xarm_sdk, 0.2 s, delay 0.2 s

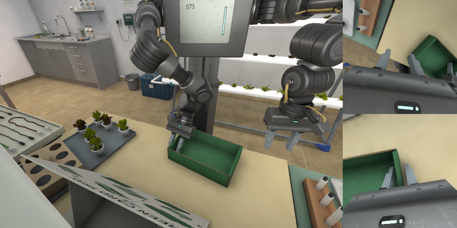R 446 -87 24, 49 -25 -83, -35 -93 7, 28. L 513 254 169, 0 1 -100, 4 -100 -1, 50. Base. Camera 926 27 533, -81 -20 -55, -21 98 -4
right.set_servo_cartesian([446.0, -87.3, 23.7, 175.1, -33.1, -17.9])
right.set_gripper_position(215)
left.set_servo_cartesian([513.1, 253.7, 169.1, -179.4, -0.1, 2.2])
left.set_gripper_position(384)
base.move(0.0, 0.0, 0.0)

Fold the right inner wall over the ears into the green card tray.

right.set_servo_cartesian([433.2, -82.9, 45.8, 179.5, -23.2, -21.6])
left.set_servo_cartesian([514.8, 253.9, 168.4, -179.4, 0.1, 2.2])
